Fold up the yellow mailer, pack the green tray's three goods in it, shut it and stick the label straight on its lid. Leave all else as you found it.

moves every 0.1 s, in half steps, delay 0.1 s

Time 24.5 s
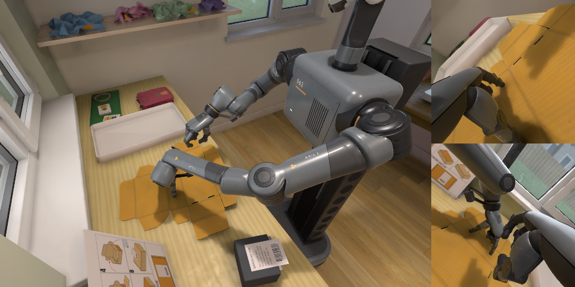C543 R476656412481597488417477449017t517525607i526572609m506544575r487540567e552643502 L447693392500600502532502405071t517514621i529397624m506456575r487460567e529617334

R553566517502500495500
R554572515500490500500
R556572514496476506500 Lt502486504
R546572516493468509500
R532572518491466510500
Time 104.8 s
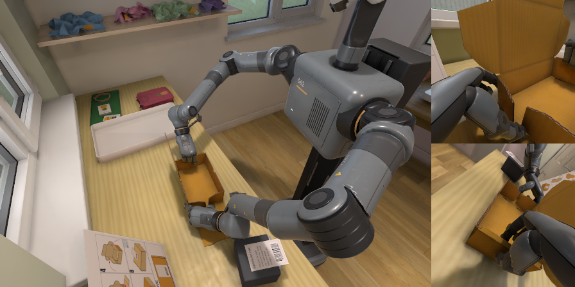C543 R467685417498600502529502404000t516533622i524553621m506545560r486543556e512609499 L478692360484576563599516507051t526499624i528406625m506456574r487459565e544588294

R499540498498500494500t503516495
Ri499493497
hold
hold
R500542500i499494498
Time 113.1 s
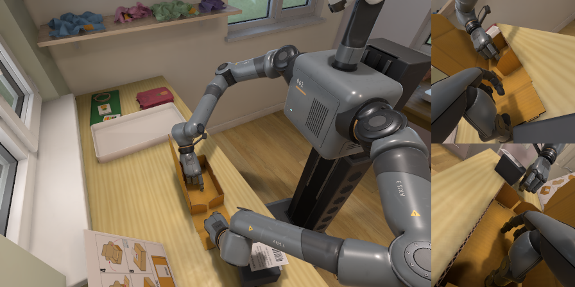C543 R473692395500600499528499404058t517496623i528596625m506544575r487540567e508618489 L497688335495599511546513412021t518480607i526428609m506456575r487459567e576595277

Rt501503500 L493536479
Rt501503501 L493530486503500501500e495516504
L495526493
L497522497
hold
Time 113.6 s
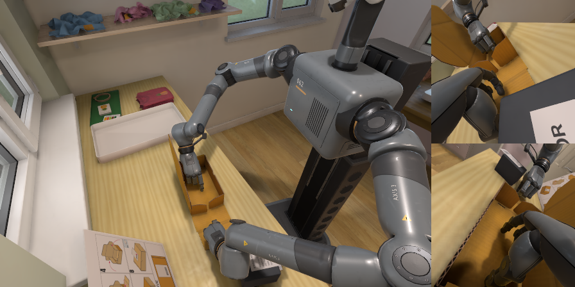C543 R473692395500600499528499404058t517496624i528596625m506544575r487540567e508618489 L497696332494599513546514412021t518480607i526428609m506456575r487459567e575600278

L497508499
hold
Lt499501501
Rt501503500 L496506499
L495506504t499501502
L493504509
Rt501504501 L493504511
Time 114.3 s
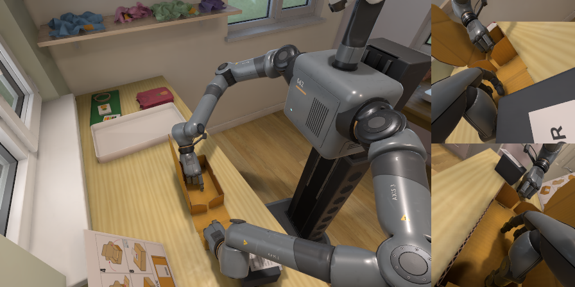C543 R473692395500600499528499404058t517496623i528596625m506544575r487540567e508618489 L496696332494599513546514412022t517480607i526428609m506456575r487459567e575600278

L493506511
L491506512
L491506512
hold
Lt500498500
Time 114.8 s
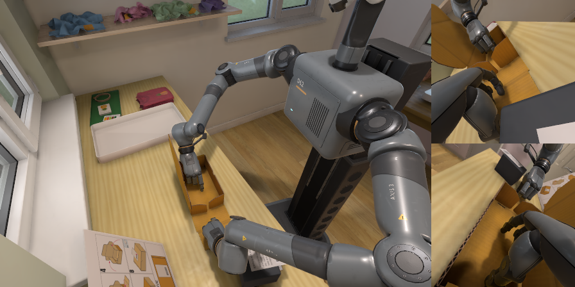C543 R473692395500600499528499404058t517496623i528596625m506544575r487540567e508618489 L496696334495599512546513412023t517481608i526428609m506456575r487459567e573600278

Ri500501500
Rt501505501 Lt500497499
Lt500496499
L494504508
L495500510t500495499
L493490511504500501500
L491478512505500502500t501494499
Rt501505501 L491468516508500504500t501493498
L488462521508502504500
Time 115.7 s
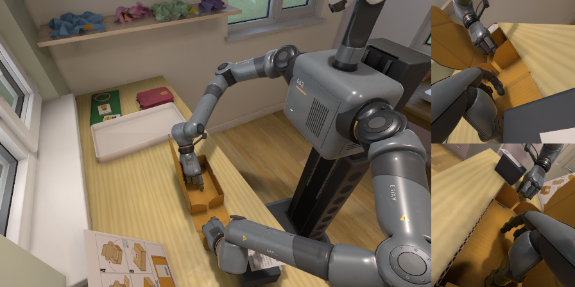C543 R473692395500600499528499404058t517496624i528596625m506544575r487540567e508618489 L496694334494599514546515413025t517483609i526428609m506456575r487459567e574600278

L487462528508502504500t501491497
L483464536510500503500
Rt501506501 L482470540510500503500t501490497e490492501
L481478541510502503500t501490498
R499526504 L483490536
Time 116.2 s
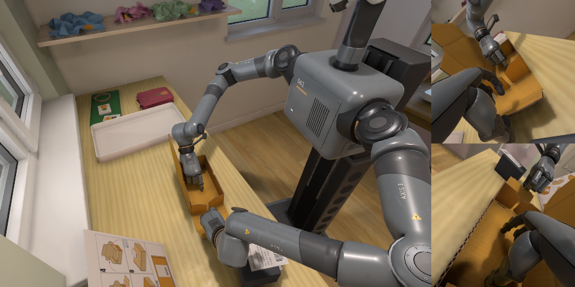C543 R473692395500600499528499404058t517496624i528595625m506544575r487540567e508618489 L494683339490598520546522414023t517481606i526428609m506456575r487459567e576596277

Rt501506501 L490494519t501495500
R501526504 L502502489497500499500t501498501
L510508462492500496500t501500501
L515516452492500494500t500502501
R501526502i500499500 L515526452492498494500t500503501
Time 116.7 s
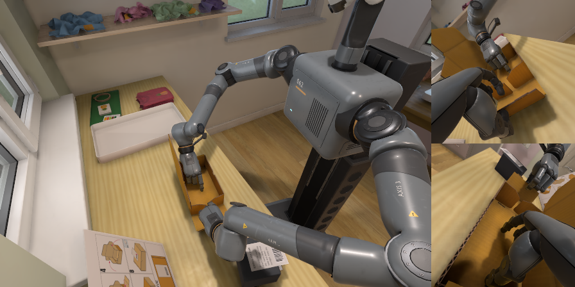C543 R473692396500600500528500404057t517497624i528597625m506544575r487540567e508618489 L493682340491598520545522413015t518474606i526428609m506456575r487459567e575596277

L510544462492500494500t500503501
L505554477492500494500t500504501
Rt501505500 L500540489
R501526504 L496516495t499502500
Ri500499501
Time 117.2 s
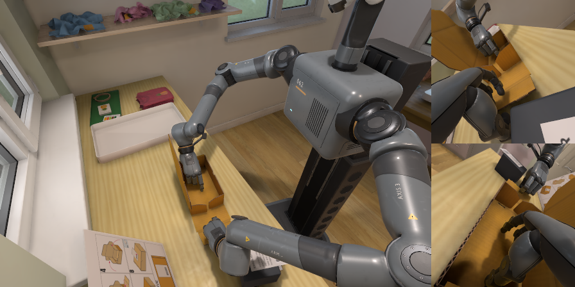C543 R473692395500600500528499404058t517496623i528596625m506544575r487540567e508618489 L497691332495599513546514412020t518478608i526428609m506456575r487459567e576598277

R501526504
R501526504 L496504499t500501500
Rt501505501 L496518499e491504503
L494532500500502500500
L491524510
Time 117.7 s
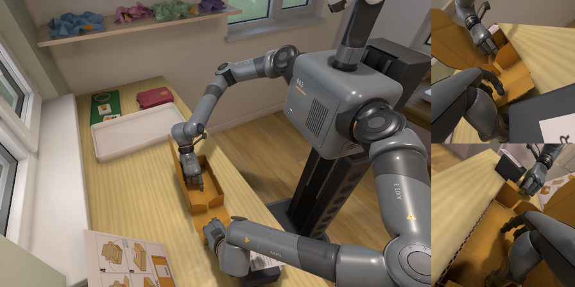C543 R473692396500600499528499404058t517496623i528596625m506544575r487540567e508618489 L497692332495599513546514412021t517479608i526428609m506456575r487459567e576599277

Rt500506502 L490510520
Ri500499500 L489494529503500501500
L489478536506500504500
Rt500504501 L490452531511500507500
Rt500506501i500496501m500500499r500500499 L490428527515500507500
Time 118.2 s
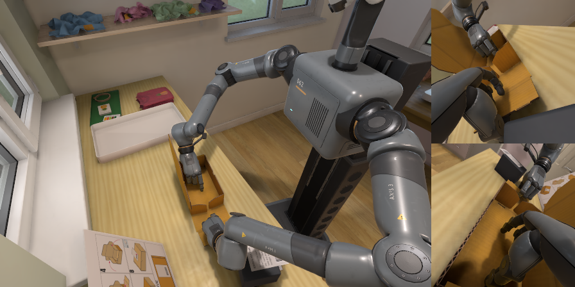C543 R473692395500600499528499404057t517496624i528596625m506544575r487540567e508618489 L495693338493599515545516412022t517480608i526428609m506456575r487459567e573600278

Rt500510501i499492501m500500497r500500497 L487424530515500505500e511476494
Rt500512501i499490501 L481428541512500504500e501472496
Rt500513501i499489501m500500497r500500497 L474436552512500504500t500499500e487478500
Rm500500497r500500497 L472444559512500504500e480490505
Rt500511501i499492501m500500497r500500497 L470454566510500505500
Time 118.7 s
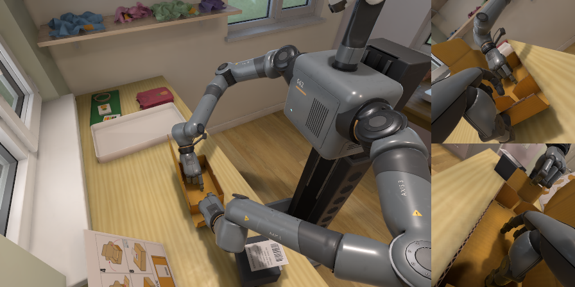C543 R473692395501600499528499404056t517497624i528595625m506544572r487540564e508618489 L491674348487596527544529415022t517480608i526428609m506456575r487459567e574594277

Rt500508501i499494501m500500497r500500497 L468464571510500505500
Rt500505501i500496501m500500497r500500497 L467478575510500505500
Rt500502500i500497500m500500497r500501498 L467490573510500505500
Rt500501500i500498500m500500499r500501500 L476498551510500503500t500498499e467512516
Ri500499500m500500501r500501502 L489502517508500504500
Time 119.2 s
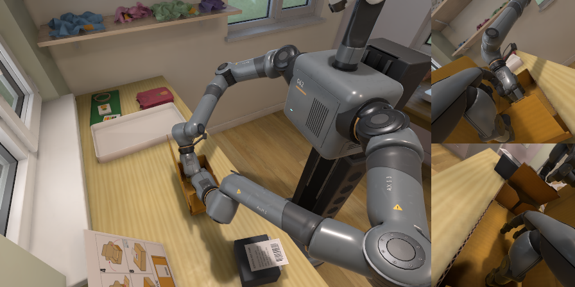C543 R473692395500600500528499404054t517499624i528594626m506544567r487541559e508618489 L484665368483592535542539418022t517480608i526428609m506456575r487459567e565595281

Rm500500503r500500503 L506504470
Rt500500501m500499503 L520500436500498500500
Rt500499500i500499500m500499503r500499503 L524492425492500496500t501500500
Rm500500503 L520482438484500491500
Ri500501500r500500502 L508472463476500485500t501500501
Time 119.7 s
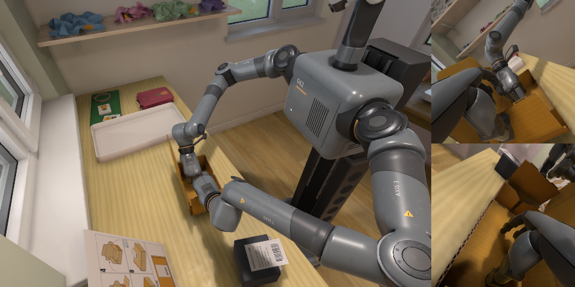C543 R473692395500600500528500404054t517499624i528594625m506543570r487541562e508618488 L487663360482591536542540419020t517479607i526428609m506456575r487459567e572596278

Rm500500502 L499464490471498483500t500501501
Rr500500501 L487462517468496482500e459434515
Rt500499500m500500501r500500501 L479466535471494483500e443444525
L482480528481496490500
Rm500500501r500500501 L491494510
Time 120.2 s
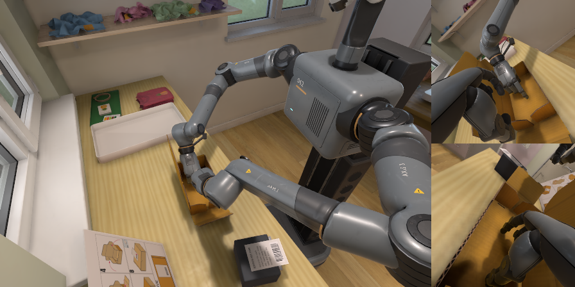C543 R473692395500600500528500404054t517499624i528595625m506544573r487541564e508618488 L488654358495599511548512413021t518479608i526428609m506456575r487459567e566580280

L496502499499500498500
hold
hold
hold
hold
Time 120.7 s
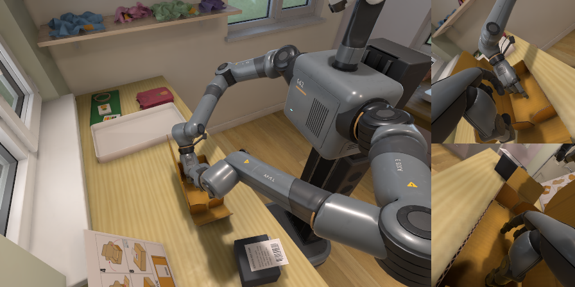C543 R473692395500600500528500404054t517499624i528595625m506544574r487541565e508618488 L487653359497600508549508413021t518480608i526428609m506456575r487459567e564579281

L494504500
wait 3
Lt499501501i500499502
Lt499505507i500492509
Lt499516514i501480515
Lt500526513i502474512
Lt501526507i502480505
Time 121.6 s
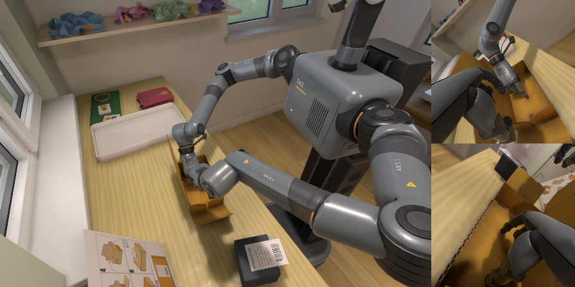C543 R473692395500600500528500404054t517499624i528595625m506544574r487541565e508618488 L487654359497600508549509413027t517483612i527422616m506456575r487459567e564579281

hold
Lt500507499i500495499
Lt499503499
hold
Lt500501500
L499506492502500499500t500489501i499505501
L508512476505502502500t500483501i499511501
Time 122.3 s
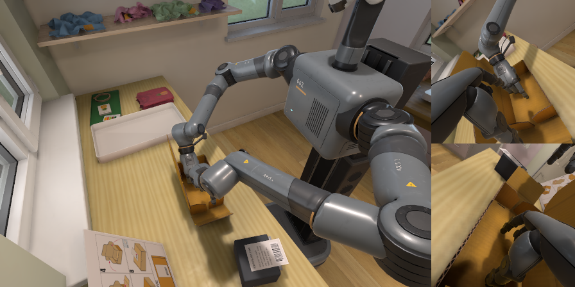C543 R473692395500600500528500404054t517499624i528595625m506544574r487541565e508618488 L487654359497600508549509413071t517513622i529395624m506456575r487459567e564579281

L514516461508504504500t500488501i499512501
L517516458508504506500t500493501i499512500
L517516458508504504500t500494501i499512500
L517516458510504503500t500498499i499511500
L515518459510502503500t500499498i499512500
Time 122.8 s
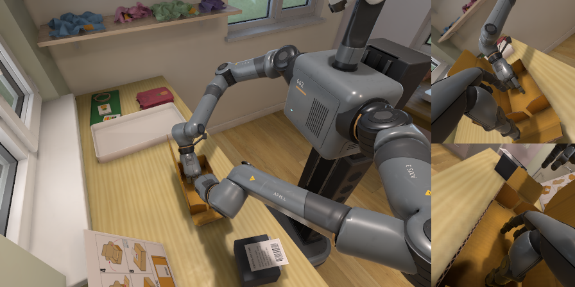C543 R473692395500600500528500404054t517499624i528595625m506544574r487541565e508618488 L492657350493599514546516412045t517496626i527413625m506456575r487459567e573581277

L515518459510502503500t500494499i499512500
L514518461510504503500t500491500i499510500
L513520464510504505500t500490500
L511524464513502506500t500491500
L511526466517502507500t500491500
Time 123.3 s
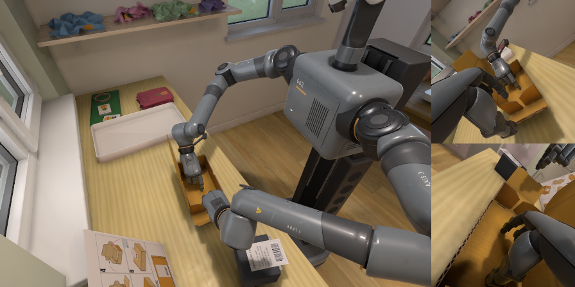C543 R473692395500600500528500404054t517499624i528595625m506544574r487541565e508618488 L496660341490597523543525413030t517488624i526428625m506456575r487459567e583584275

L509528467520502508500t500500499i500504499m500500499r500500499
L506530470520500510500t501492498i499512497m500500497r500500498
L505530473520500510500t500497500i500499500m500500499r500501500e523548500
L507530472520500510500t501492499i500504499r500500499e524552502
L507530472522500509500t500500501i501493502m500500502r500500501e523556505
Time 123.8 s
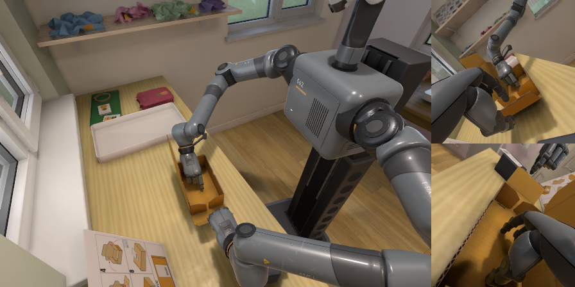C543 R473692395500600500528500404054t517499624i528595625m506544574r487541565e508618488 L500667333481589541539545419015t517477623i525437623m506456573r487460566e590594274

L507528472522500509500i500496501m500500501e522556507
L505524477515500507500e518550508
L500514489507500502500e510524505
L496506499502500499500
hold
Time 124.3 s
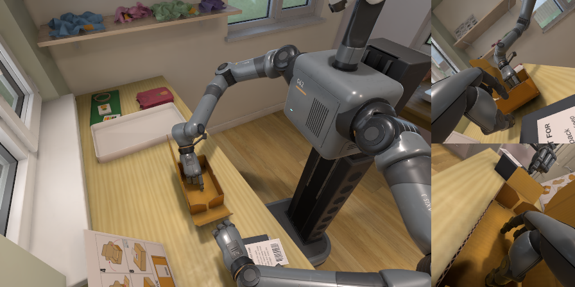C543 R473692395500600500528500404054t517499624i528595625m506544574r487541565e508618488 L502672327475580554535560428018t517477624i526430625m506456575r487460567e595606276

hold
L491524512510500503500e500540511
L485542522517502507500e498578524
L482534534e498570524
L479510542500500500500e499540515
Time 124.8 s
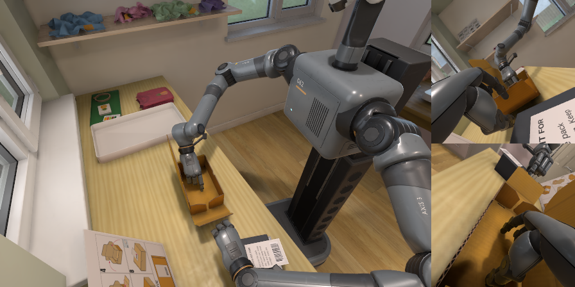C543 R473692395500600500528500404054t517499624i528595625m506544574r487541565e508618488 L501675329474577558534564431018t517477624i526430625m506456575r487460567e594614278

L477484544495500498500e502516506
L478470546494498496500e501506502
L476468547492498496500e493494498
L475472549492500496500
L475476549492500496500
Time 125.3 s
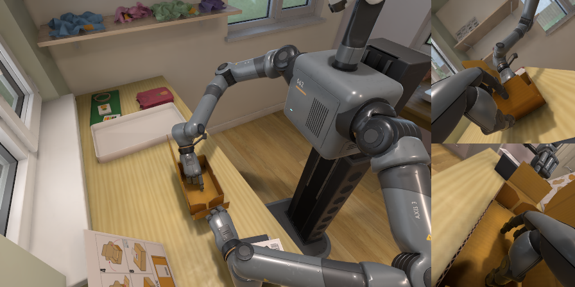C543 R473692395500600500528500404054t517498624i528595625m506544574r487541565e508618488 L496672342474578557534563430018t517477624i526430625m506456575r487460567e594619280

L474480552492500496500
L475486554490500497500
L475490556490500495500i500499500
L475496556490500495500e453480500
L475504554490500495500i500498500e449476501
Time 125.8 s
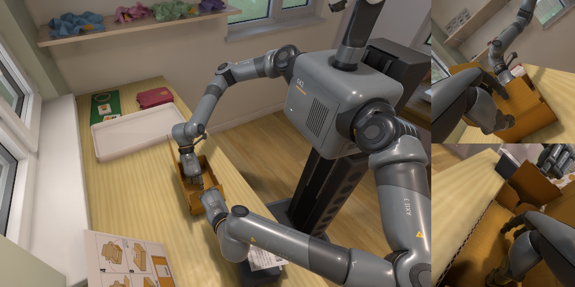C543 R473692395500600500528500404054t517498624i528595625m506544574r487541565e508618488 L491667355477583550536555425017t517477624i526431625m506456575r487460567e585615280

L480514539482500492500e448468502
L485520524476500487500e449458501
L491528510477498489500
L494534502480498490500
L496536501485500493500
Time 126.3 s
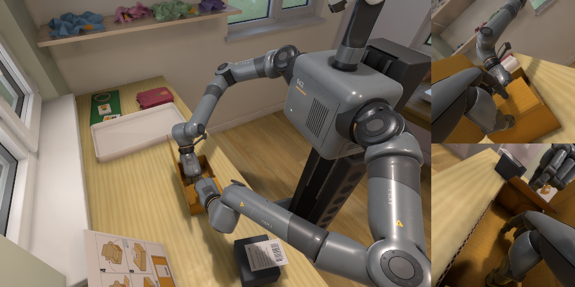C543 R473692395500600500528500404054t517499624i528595625m506544574r487541565e508618488 L487671364485592535540539417018t517477624i526429625m506456575r487460567e572607280

L494536502487500494500
L495534504487500494500i500502500
L493528505487500494500i500503500
L494526506487500492500
L494526506487500492500e474494511
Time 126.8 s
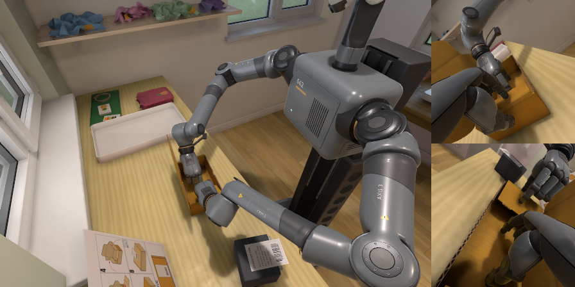C543 R473692395500600500528500404054t517499624i528595625m506544574r487541565e508618489 L487679364490597523542525413018t517477624i526429625m506456575r487460567e566605282

Li500501500e485492505
L494508500
Lt499500500
hold
Lt500497500
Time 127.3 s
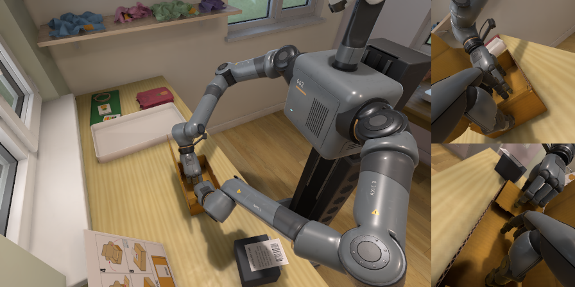C543 R473692395500600500528500404054t517499624i528595625m506544574r487541565e508618488 L487682365493598518542519411018t517478624i526430625m506456575r487460567e562604283

L497504499501500502500t500494500
L497504499503500501500t500498500
L497504499t500494498i499507498m500500499r500500499
L497504497m500500498r500500498
Lt501493499i499508499m500500497r500500497
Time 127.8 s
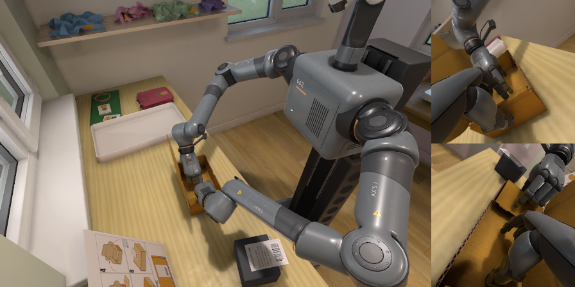C543 R473692395500600500528500404054t517498624i528595625m506544574r487541565e508618488 L487682365492598519542520412016t516476624i526431625m506456575r487460567e563604283

L497502497t501493499
Lt501493499i499507499m500500498r500500498
L499504496t501492499i499509498m500500498
L499504496497500499500r500499499
Li499510497
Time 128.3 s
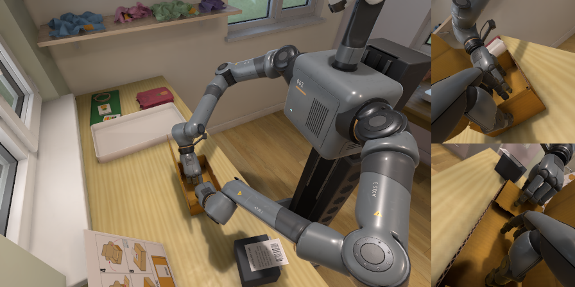C543 R473692395500600500528500404054t517499624i528595625m506544574r487541565e508618488 L488682364492598519542520412012t516473623i525432625m506456571r487460563e563604283

L497504497495500498500r500500499
L498504494495500498500
L498504494494500496500t501494498i499511497
L498506494492500494500
L497506497490500495500t501496499
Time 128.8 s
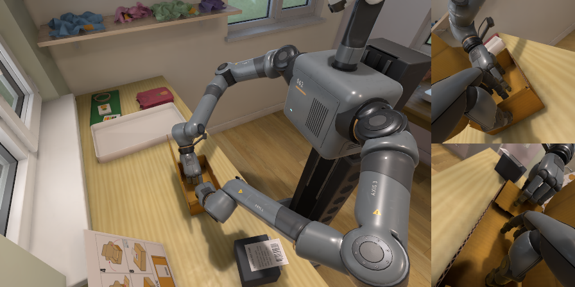C543 R473692395500600500528500404054t517499624i528595625m506544574r487541565e508618488 L488682364494599515543516411009t517470623i525433625m506456570r487459562e563604283

L497506497490500495500
L497508497492500494500t500497499i499511497m500500499
L497508497492500496500
L497510497492500496500t501496499
L497510497494500496500
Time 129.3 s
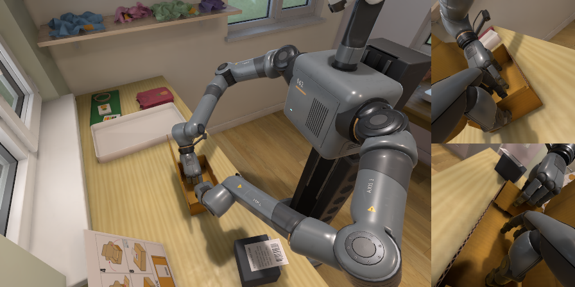C543 R473692395500600500528500404054t517499624i528595625m506544574r487541565e508618488 L488683364497600508543508410006t517468622i525435624m506456569r487459562e560603284

L498510494
L498510494
hold
hold
L498516494497500497500
L498520494494500496500
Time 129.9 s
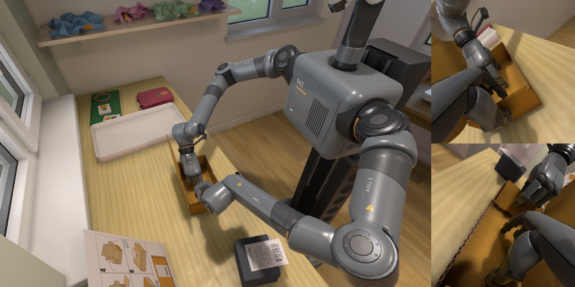C543 R473692395500600500528500404054t517499624i528595625m506544574r487541565e508618488 L488683364498600505543506410005t517468622i525436624m506456569r487459562e559603285

L498524494492500496500i499510497
L498528494492500494500t500495499i499511497r500500499
L498530494491500493500t500493499i499511497m500500501
L498532494491500493500t501491498r500499499
L499532492491500493500t501489497i499509497
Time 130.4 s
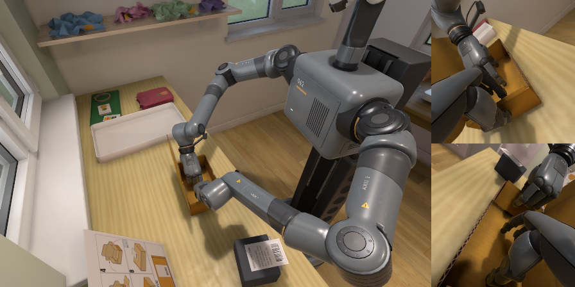C543 R473692395500600500528500404054t516499624i528595625m506544574r487541565e508618488 L488684364500600499543499410004t516468623i525440623m506455566r487459561e557603286

L499532492494500494500t502487496i499510496m500501503
Lt502486496i499511496m500501503r500500499
hold
Lt502484495i499512496m500501502
hold
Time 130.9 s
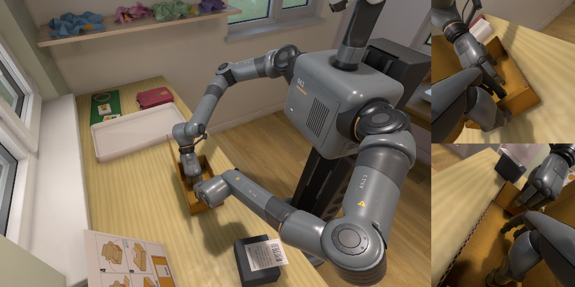C543 R473692395500600500528500404054t516499624i528595625m506544574r487541565e508618488 L488685364502600495543495410003t516468622i525442622m506455565r487459560e555603287

Lt503482494i499513495r500499499
L499532492496500495500
L499534492494500494500t503480493i499515494m500501501r500500499
hold
L499534492t503479492i499515493r500500499
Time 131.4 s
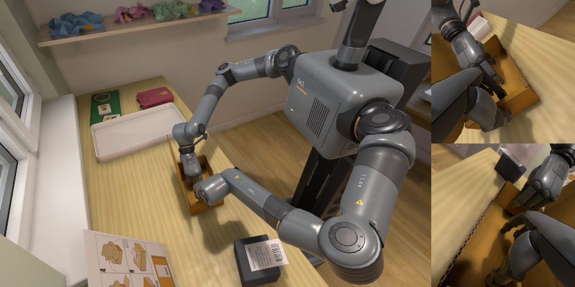C543 R473692395500600500528500404054t516499624i528595625m506544574r487541565e508618488 L488685364503600492542492410002t516468622i524444622m506455564r487458559e554603288

L499532492501498496500t503478492i499516493m500501501
Lt503477491r500499499
Lt504476491i499517492m500501501r500499499
hold
hold
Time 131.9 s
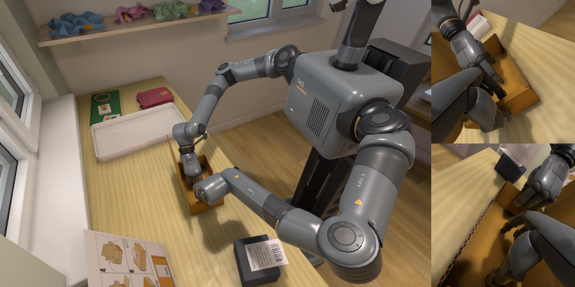C543 R473692395500600500528500404054t516499624i528595625m506544574r487541565e508618488 L488685364503600492543491410001t516468622i524445622m506454563r486457558e554603288

L501532491
L501534491
L500536489
hold
L500536489
hold
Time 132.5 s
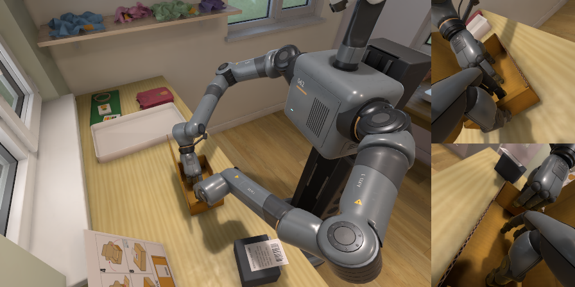C543 R473692395500600500528500404054t516499624i528595625m506544574r487541565e508618488 L488686364503600492543491410001t516468622i524446622m506454563r486457557e554603288

L500536489
hold
hold
L500538489
hold
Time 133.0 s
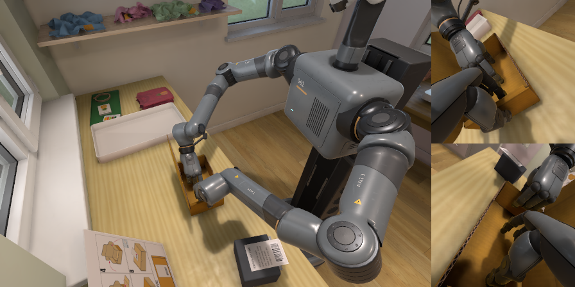C543 R473692395500600500527500404054t516499624i528595625m506544574r487541565e508618488 L488686364503600491543491410001t516468622i524446622m506454562r486457557e554603288

L502540487
hold
hold
L502542487
hold
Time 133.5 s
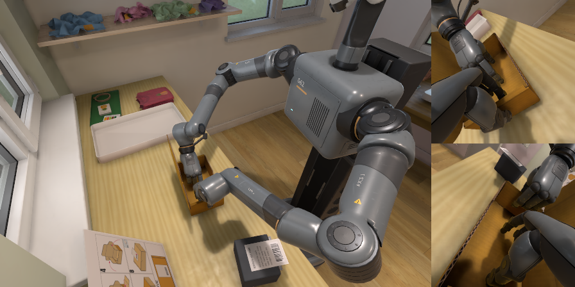C543 R473692395499600500527500404054t516499624i528595625m506544574r487541565e508618488 L488686364503600491543491410001t516468622i524447621m506454562r486457557e554603288

hold
L502538489
L502536489505500496500
L500532489
L501530491506498498500
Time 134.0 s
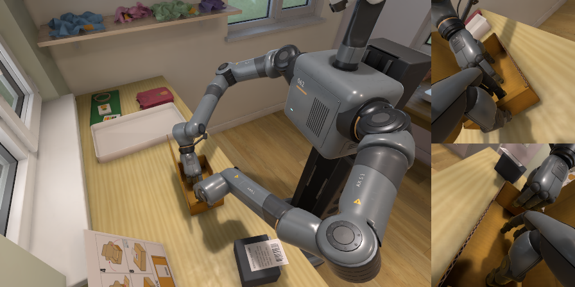C543 R473692395500600500527500404054t516499624i528595625m506544574r487541565e508618488 L488686364503600491542491410001t516468622i524447621m506454562r486457557e553603288

L499530492
hold
L499530492503500497500
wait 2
L500532494
L498534494506498498500
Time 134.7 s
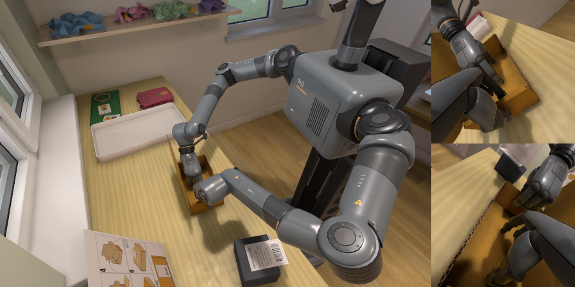C543 R473692395500600500528500404054t516499624i528595625m506544574r487541565e508618488 L488686364503600492542492410001t516468622i524447621m506454562r486457557e554603288

L499538496
L499540496506500498500
L499540496
L499542496
hold
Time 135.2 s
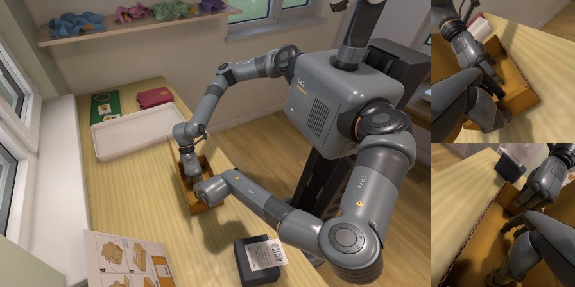C543 R473692395499600499527500404054t516499624i528595625m506544574r487541565e508618488 L487686365502600494543494410002t516470622i524449621m506454562r486457557e554604288

R498528507
hold
hold
L500534494
L501530491
L500526489
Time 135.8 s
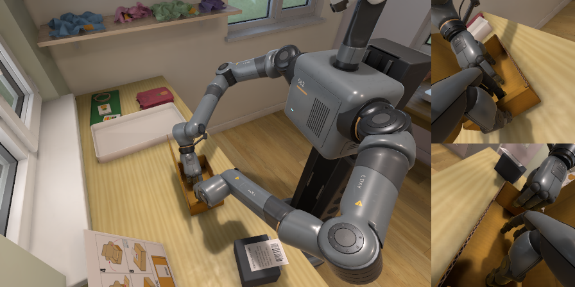C543 R473692395500600499527500404054t516499624i528595625m506544574r487541565e508618488 L487686365502600494543493410002t516470622i524449620m506454561r486457557e554604288

R498528507 L502522489e507500495
L502520489e507498495
L502518487506498498500
L502516487
R500528506 L502514487
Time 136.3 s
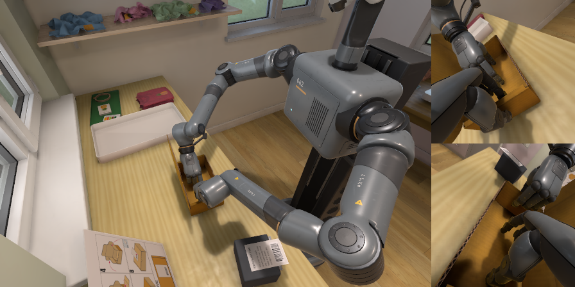C543 R473692395500600500528500404053t516500624i528596625m506544574r487541565e508618488 L488686364502600495543494410002t516469622i524448621m506453563r486457557e554603287

hold
hold
L500510489511500502500t502487496i499508496m500501501
L501506491519498506500t500501500i500501500m500500501
L500500489522498509500i500499500
L500496487522498509500
